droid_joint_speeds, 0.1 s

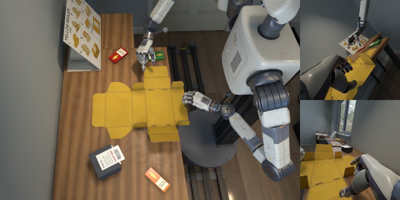R joints 78 63 -125 94 13 37 77, 449 -203 111, -16 62 -77, 63 66 40, 59, tips 15 -3 125, 15 97 126, 6 44 75, -10 40 66, -21 39 60. L joints -23 35 -59 124 -72 -32 75, 250 -5 62, 48 -33 -81, -66 46 -59, 32, tips 15 -23 124, 21 -69 125, 4 -71 125, -12 -70 122, -27 -72 109. Torso joints 764. Camera 568 620 1256, -8 -47 -88, -100 8 5

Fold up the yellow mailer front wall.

[-0.08, -0.19, 0.01, -0.24, 0.31, -0.04, 0.41, 0.38, 0.000, 0.000, 0.000, 0.000, 0.000, 0.000, 0.000, 0.000, 0.000, 0.000, 0.000, 0.000, 0.000, 0.000, 0.000, 0.39, 0.05, -0.62, -0.59, -1.91, -0.59, 1.87, 0.68, 0.000, 0.000, 0.000, 0.000, 0.000, 0.000, 0.000, 0.000, 0.000, 0.000, 0.000, 0.000, 0.000, 0.000, 0.000, -0.005]
